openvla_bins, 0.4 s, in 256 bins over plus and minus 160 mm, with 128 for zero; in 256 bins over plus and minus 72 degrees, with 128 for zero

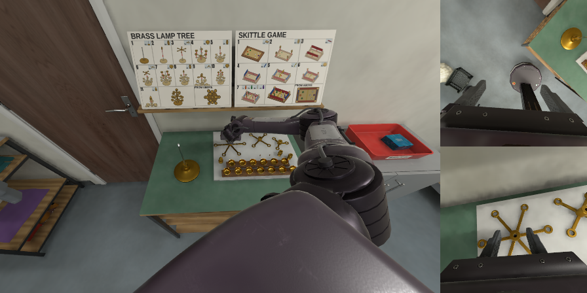R 63 -55 907, 4 3 100, 100 5 -5, 50. L -407 114 229, 0 64 77, 78 -48 40, 110. Base. Head -39 50. Camera 752, 0 -64 -77

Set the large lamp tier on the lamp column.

130 128 132 128 129 129 115 128 128 128 128 128 128 255 128 128 128 128 128
